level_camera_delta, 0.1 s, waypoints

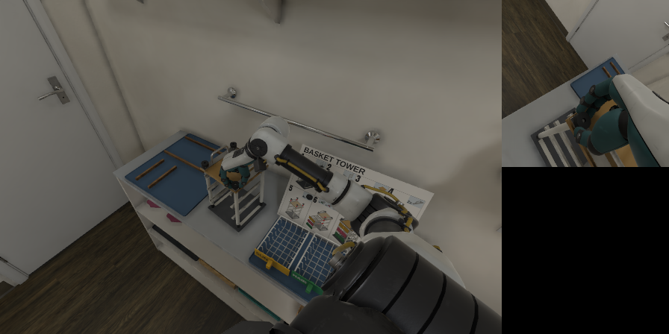R -49 536 494, 1 100 0, -99 1 17, 17, tips 13 31 123, 24 63 125, 6 64 125, -10 40 64, -21 39 58. Base. Head -43 43. Camera 786, 0 68 73, 100 0 0

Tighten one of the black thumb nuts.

R500499500501537501485t504522492i498489496m499487494r500500497l501500497 B500500500 E500499
